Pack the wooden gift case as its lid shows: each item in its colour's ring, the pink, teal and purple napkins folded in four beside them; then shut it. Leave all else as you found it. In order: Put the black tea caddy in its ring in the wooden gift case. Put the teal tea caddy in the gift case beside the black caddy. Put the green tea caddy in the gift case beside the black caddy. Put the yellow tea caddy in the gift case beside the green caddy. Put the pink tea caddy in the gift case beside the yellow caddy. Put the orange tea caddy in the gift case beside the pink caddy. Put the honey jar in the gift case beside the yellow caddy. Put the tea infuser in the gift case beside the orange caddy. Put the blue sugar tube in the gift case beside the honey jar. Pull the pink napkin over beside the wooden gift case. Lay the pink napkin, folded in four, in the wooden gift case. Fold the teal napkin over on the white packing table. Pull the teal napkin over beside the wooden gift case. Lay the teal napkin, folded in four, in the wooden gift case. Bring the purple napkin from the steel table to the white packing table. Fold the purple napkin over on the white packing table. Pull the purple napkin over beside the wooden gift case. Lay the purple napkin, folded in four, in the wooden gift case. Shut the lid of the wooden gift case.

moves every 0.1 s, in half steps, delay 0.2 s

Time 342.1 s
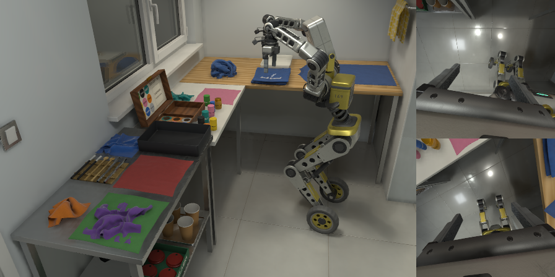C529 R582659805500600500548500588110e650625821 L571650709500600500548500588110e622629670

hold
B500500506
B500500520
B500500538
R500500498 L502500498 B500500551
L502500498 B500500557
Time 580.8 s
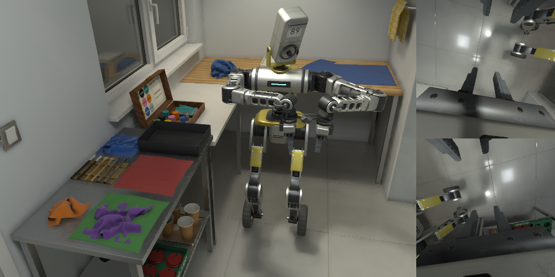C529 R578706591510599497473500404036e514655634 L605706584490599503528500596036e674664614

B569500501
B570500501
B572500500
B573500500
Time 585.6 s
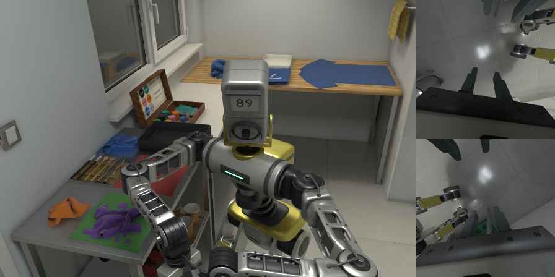C529 R465706410507599493429500430036e430655479 L485706389493599508572500570036e560664381

B510499419
B510499419
B510499420
B510500422
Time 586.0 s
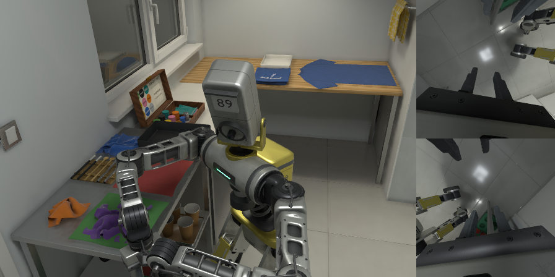C529 R439706425505599491414500450036e423656501 L453706401495599509587500550036e524664374

B510500425
B510499428
B509499432
B508500437
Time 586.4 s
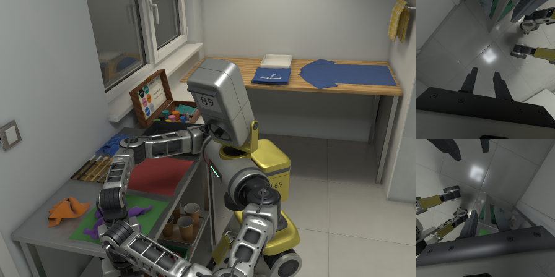C529 R420706445503599490404500471036e422656523 L428706418497599510596500528036e490664376

L502500500500500500500 B507500442
B507500448
R500500500 B506499454
B505499460
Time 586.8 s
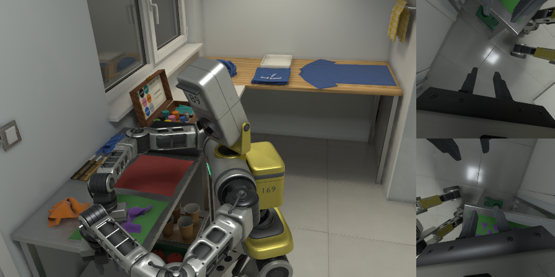C529 R408706464501599490401500489036e424656539 L411706435499599511599500510036e465664383

B504500467
R500500498 B503500475
B503500483
R502500498 L502500498 B502500490
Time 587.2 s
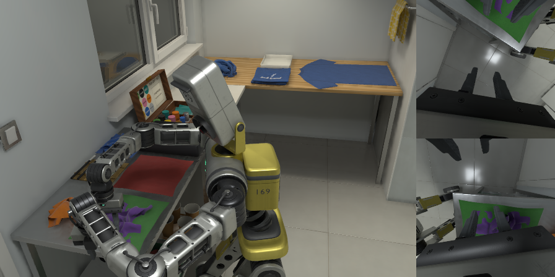C529 R403706475500599490400500500036e427656549 L403706447500599511600500500036e451664389

hold
hold
hold
hold
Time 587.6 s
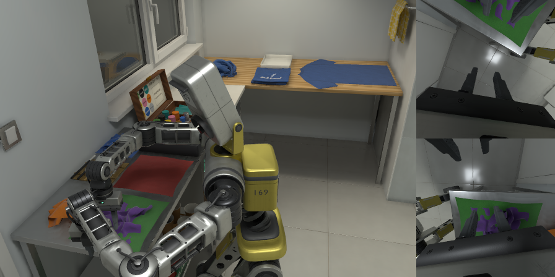C529 R403706476500599490400500501036e428656550 L402706448500599511600500498036e449664389

R503500505500502500500
R506500511500506500500
R511500520502510500500
R515502530502512500503
R518502537502516500500
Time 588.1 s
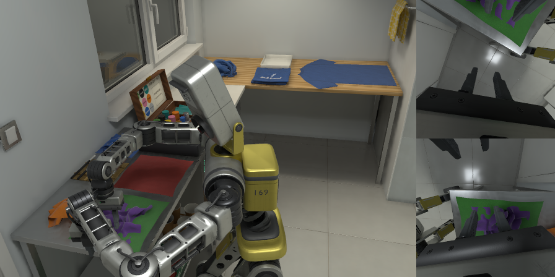C529 R404706478500599490400500504036e428655552 L402706448500599511600500498036e449664389

R522502544504520499500
R525502550504524499500
R528504555504526499500
R531504559503526497500
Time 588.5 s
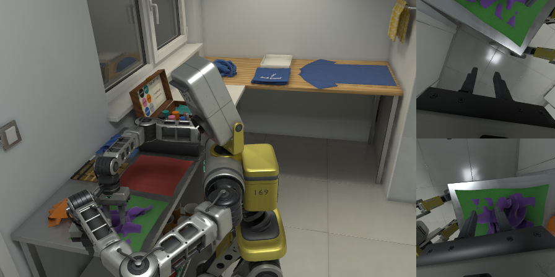C529 R408707487498600492402500518039e428655562 L402706448500599511600500498036e449664389

R531502559503528497500e512492555
R532502561503528497500e516486554
R532502561505528497503e518490553
R529502559505526497500
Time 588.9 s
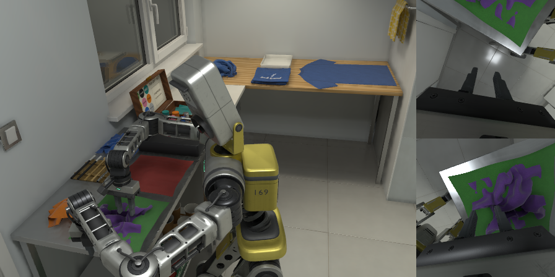C529 R415707500498600495408500539039e431653575 L402706448500599511600500498036e449664389

R528502555503526497500
R528504551503524497500
R524502546503522497500
R519502539502518498500
